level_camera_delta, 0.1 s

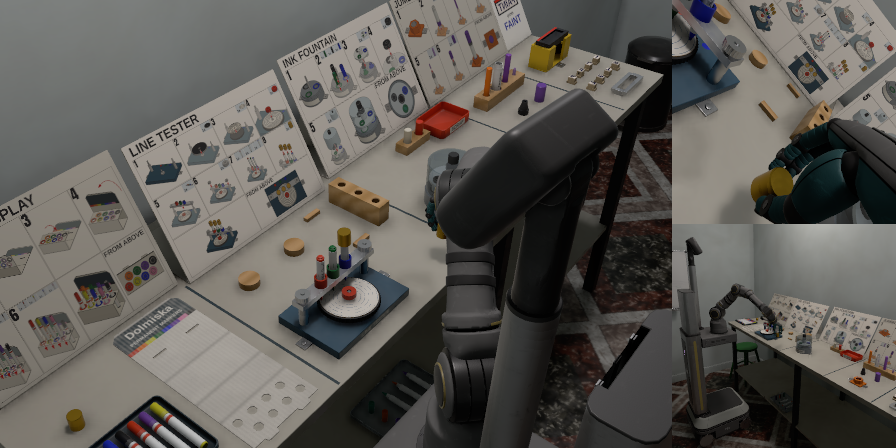R 210 989 1235, 0 100 0, -82 0 57, 21, tips 13 22 105, 20 55 105, 6 55 105. Base. Camera 1920, 0 62 78, 100 1 0

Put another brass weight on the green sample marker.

R461450479500502500485t500508498i500496499m500496499 B500500500
